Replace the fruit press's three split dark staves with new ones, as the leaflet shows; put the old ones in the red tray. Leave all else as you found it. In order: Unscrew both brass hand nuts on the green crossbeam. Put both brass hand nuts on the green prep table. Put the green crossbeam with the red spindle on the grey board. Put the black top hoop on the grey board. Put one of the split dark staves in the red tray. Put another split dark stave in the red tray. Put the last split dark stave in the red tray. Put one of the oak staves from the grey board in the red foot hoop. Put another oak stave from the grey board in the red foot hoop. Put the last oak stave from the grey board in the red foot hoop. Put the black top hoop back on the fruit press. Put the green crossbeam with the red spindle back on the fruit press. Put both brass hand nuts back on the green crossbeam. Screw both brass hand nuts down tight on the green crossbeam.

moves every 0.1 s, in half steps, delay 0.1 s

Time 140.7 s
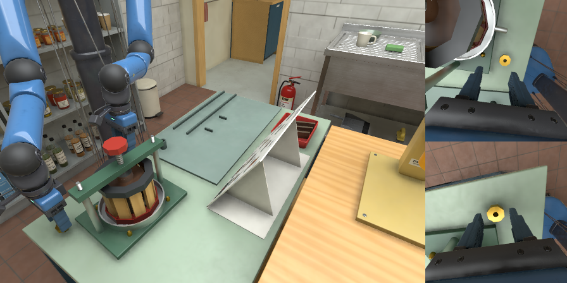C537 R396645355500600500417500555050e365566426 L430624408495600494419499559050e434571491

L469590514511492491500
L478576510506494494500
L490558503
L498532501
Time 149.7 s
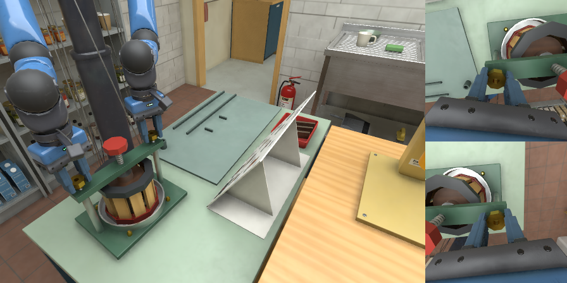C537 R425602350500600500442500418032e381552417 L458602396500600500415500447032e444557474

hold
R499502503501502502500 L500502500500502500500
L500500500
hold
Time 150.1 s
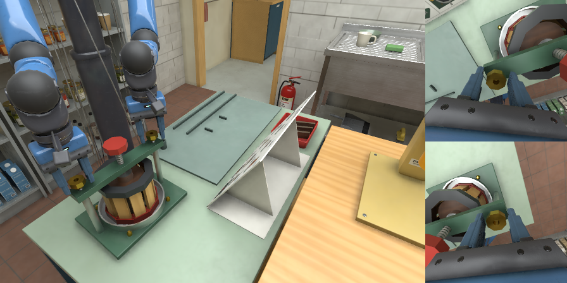C537 R425602350500600500429500429044e381552417 L458603396500600500408500462046e444557474

R500498500499492498500 L500500500500492500500
R500498500499456498500 L500500500500456500500
R500500500500418500500 L500498500500418500500
R500500500500402500500 L501498502500402500500
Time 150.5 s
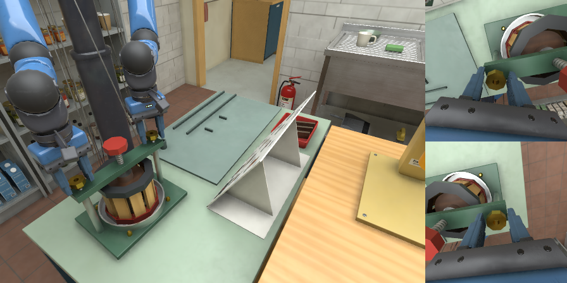C537 R425602350500600500448500415043e381552417 L458603396500600500419500441043e444557473

R500500500500398500500 L501500502500398500500
R498498501500398500500 L498500501500398500500
R500498500500400500500 L498500501500398500500
R500500500500400500500 L500500500500400500500
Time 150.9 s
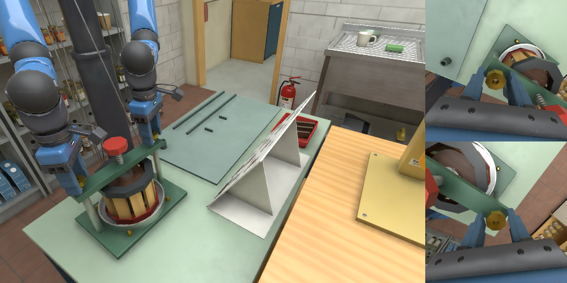C537 R425602350500600500524500403043e381552417 L458603396500600500484500401043e444557474

R501500502500398500500 L500498500500400500500
R499500503500398500500 L500498500500398500500
R498498501500398500500 L500500500500398500500
R500498500500400500500 L500500500500400500500
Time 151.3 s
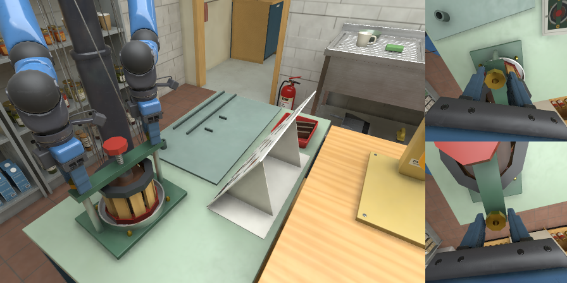C537 R425602350500600500585500448043e381552417 L458603396500600500559500419043e444557474

R500500500500398500500 L498498501500398500500
R500500500500398500500 L498498501500398500500
R500500500500400500500 L500500500500398500500
R500498500500400500500 L500500500500400500500
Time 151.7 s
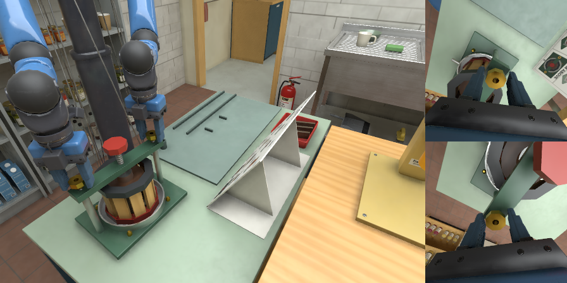C537 R425602350500600500597500523043e381552417 L458603396500600500599500484043e444557474

R500498500500398500500 L501500502500400500500
R500498500500398500500 L501500502500398500500
R498500501500398500500 L500500500500398500500
R498500501500398500500 L500498500500398500500
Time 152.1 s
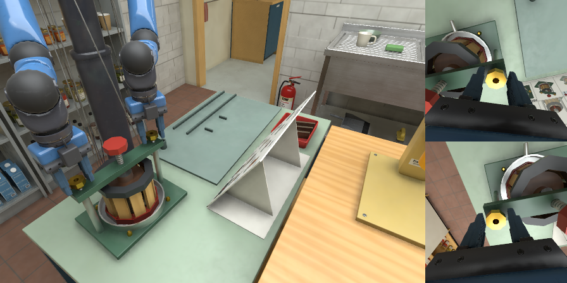C537 R425602350500600500552500585043e381552417 L458603396500600500581500559043e444557474

R500500500500400500500 L498498501498398501500
R501500502498400501500 L498500501498400501500
R501498502498398501500 L500500500500400500500
R500498500500398500500 L500498500500398500500
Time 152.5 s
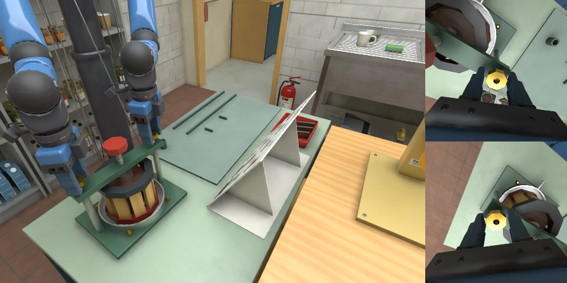C537 R425602350500600500477500597043e381552417 L458603396500600500516500599043e444557474

R500500500500398500500 L500498500500398500500
R498500501500398500500 L500500500500398500500
R498500501500398500500 L500500500500398500500
R500498500500400500500 L499500503500400500500
